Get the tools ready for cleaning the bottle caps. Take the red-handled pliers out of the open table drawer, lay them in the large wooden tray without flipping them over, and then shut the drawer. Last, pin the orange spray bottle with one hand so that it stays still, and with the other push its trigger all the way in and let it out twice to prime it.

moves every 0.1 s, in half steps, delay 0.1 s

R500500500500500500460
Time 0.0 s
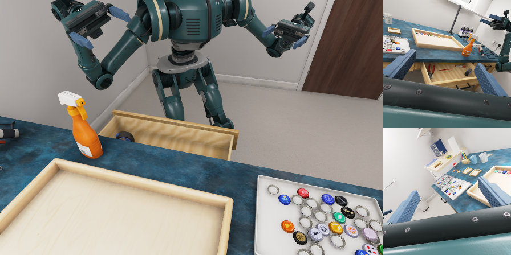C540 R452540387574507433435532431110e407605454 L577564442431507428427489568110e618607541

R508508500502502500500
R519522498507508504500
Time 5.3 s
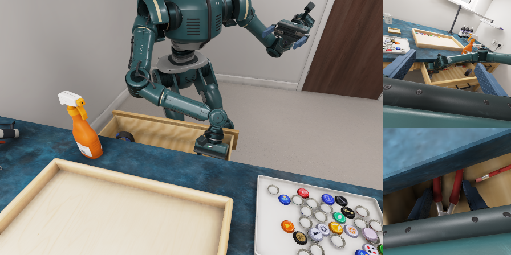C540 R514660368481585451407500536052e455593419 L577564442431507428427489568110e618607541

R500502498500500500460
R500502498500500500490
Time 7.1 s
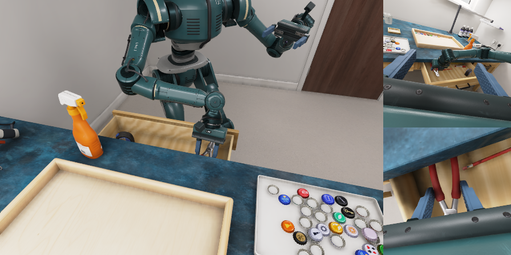C540 R513647379486592462406500534049e448589418 L577564442431507428427489568110e618607541

R501460568515476495500
R499468566509470498500
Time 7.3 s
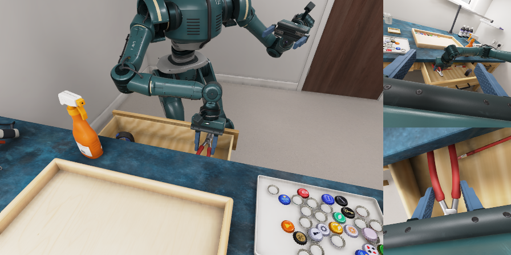C540 R513642385491595470404500529049e444587418 L577564442431507428427489568110e618607541

R498470561504466499500
R495458548500468500500
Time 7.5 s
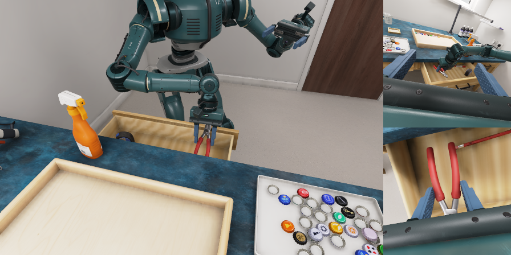C540 R513639392495596472402500518049e441586418 L577564442431507428427489568110e618607541

R495440532496476501500
R494414509491488502500e488460489
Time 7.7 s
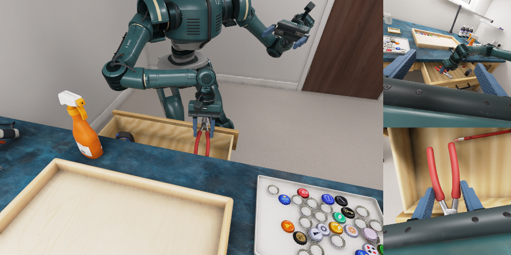C540 R512635398499596472400500506049e438584419 L577564442431507428427489568110e618607541

R491398488489496502500
R481394465487498501500
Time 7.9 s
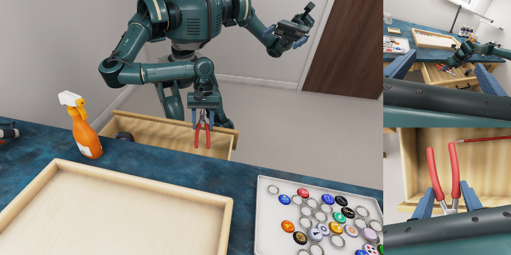C540 R512627399500595469400500501049e437581418 L577564442431507428427489568110e618607541

R471406448485500501500
R457432429488500499500
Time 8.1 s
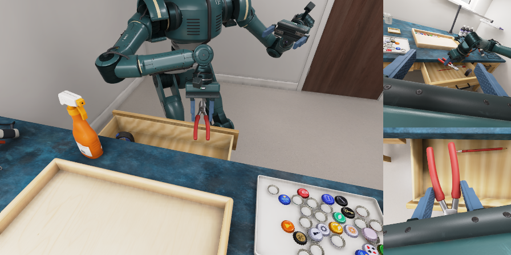C540 R510616396500594465400500500049e436576417 L577564442431507428427489568110e618607541

R446458412490500500500
R442482405490500500500
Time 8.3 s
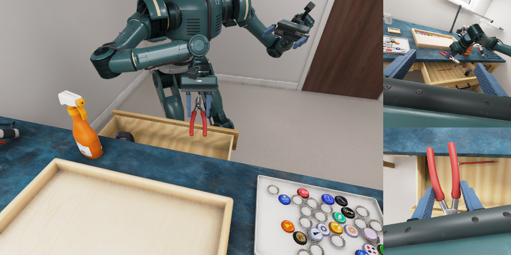C540 R506608389500592461400500500049e432572417 L577564442431507428427489568110e618607541

R440494402490500500500
R440500402492500500500
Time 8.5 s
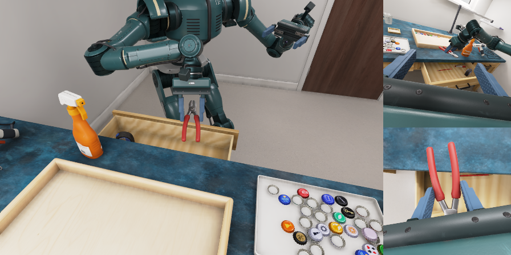C540 R500606379500591458400500500049e428571418 L577564442431507428427489568110e618607541

R439500400492500500500
R440502402492500500500
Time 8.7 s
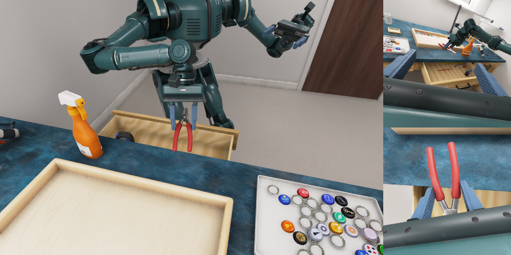C540 R494606368500589455400500500049e425570420 L577564442431507428427489568110e618607541

R438502402490500500500
R440502402492500500500
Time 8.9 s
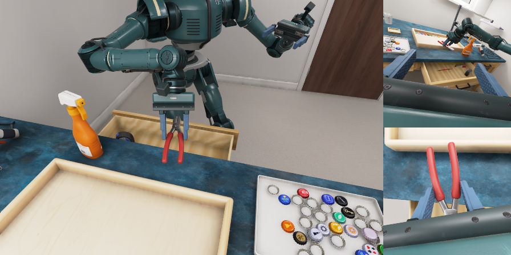C540 R488606358500588453400500500049e423570420 L577564442431507428427489568110e618607541

R442502403492500500500
R443502401492500500500
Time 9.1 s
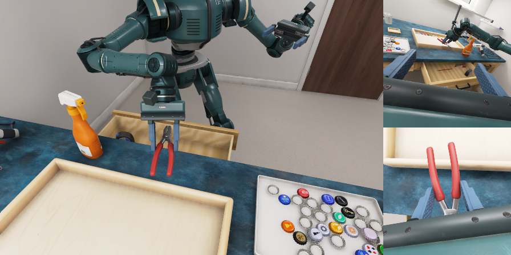C540 R482607347500587451400500500049e423570420 L577564442431507428427489568110e618607541

R440502402489500502500
R442500403490500500500
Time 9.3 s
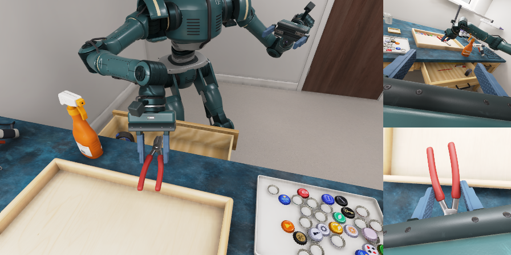C540 R476607337500586449400500500049e425570420 L577564442431507428427489568110e618607541

R444502403492500500500
R447512408492500500500
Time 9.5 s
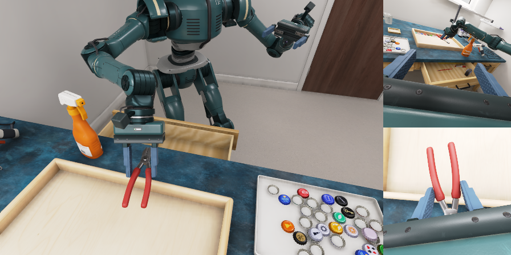C540 R470607326500584446400500500049e428569418 L577564442431507428427489568110e618607541

R453526417492500500500
R468544441
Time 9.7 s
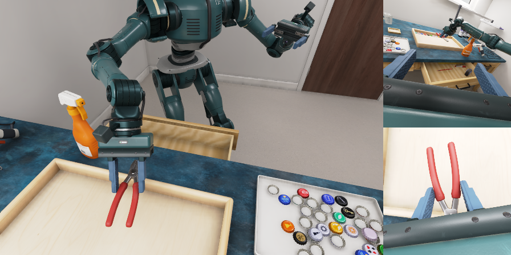C540 R464608316500583444400500500049e434569416 L577564442431507428427489568110e618607541

R483556465
R495552487498500502500
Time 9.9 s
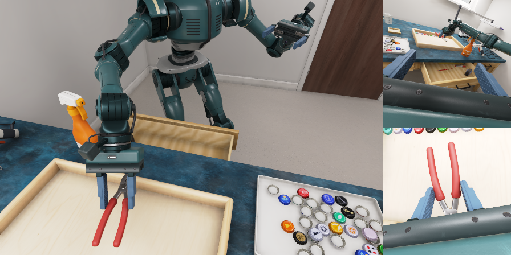C540 R460612310500582442400501500049e440569414 L577564442431507428427489568110e618607541

R499540496
R502520500
